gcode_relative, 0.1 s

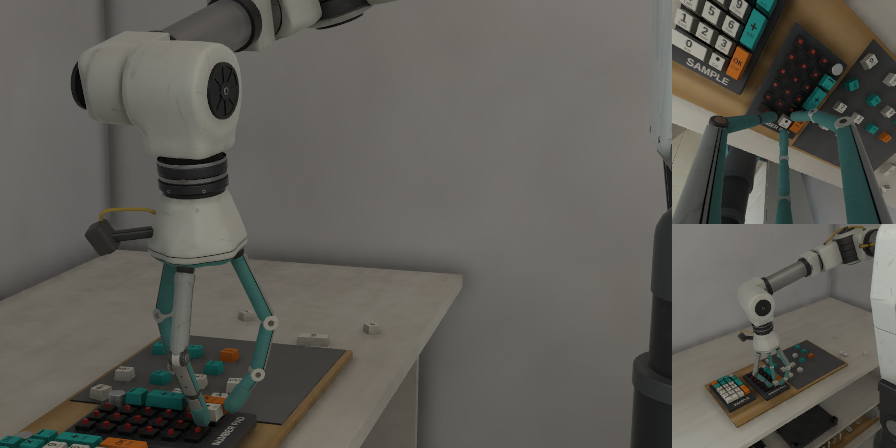R 435 9 47, -2 -12 -99, -3 -99 12, 25, tips 0 -19 199, 16 9 199, -16 9 199. Base. Camera 138 891 399, 20 -96 -20, -98 -20 1

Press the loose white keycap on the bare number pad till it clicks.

G91 G1 X-0.1 Y0.3 Z5.0 A0.5 B0.2 C0.0 S22.3
M100 (thumb) 0.0 2.1 0.0
M100 (index) -1.8 -1.2 0.2
M100 (middle) 1.3 -0.9 -0.1
